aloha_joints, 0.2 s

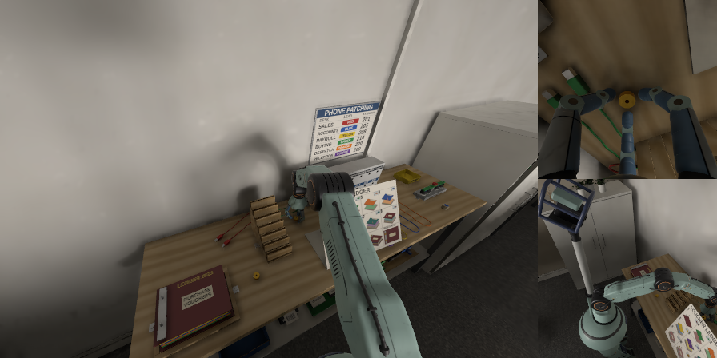R joints 21 61 60 2 55 -143, 609 -233 24, 0 0 -100, -53 85 0, 38, tips 0 -27 147, 23 13 147, -23 13 147. Torso joints 318. Base. Camera 49 174 738, 75 -33 -57, -40 -91 0
[0.359, 1.061, 1.050, 0.028, 0.965, -2.502, 0.27, 0.000, -0.027, 0.147, 0.023, 0.013, 0.147, -0.023, 0.013, 0.147, 0.318, 0.000, 0.000, 0.000]

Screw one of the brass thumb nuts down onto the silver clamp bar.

[0.359, 1.073, 1.049, 0.029, 0.952, -2.502, 0.27, 0.000, -0.027, 0.147, 0.023, 0.014, 0.147, -0.023, 0.014, 0.147, 0.318, 0.000, 0.000, 0.000]
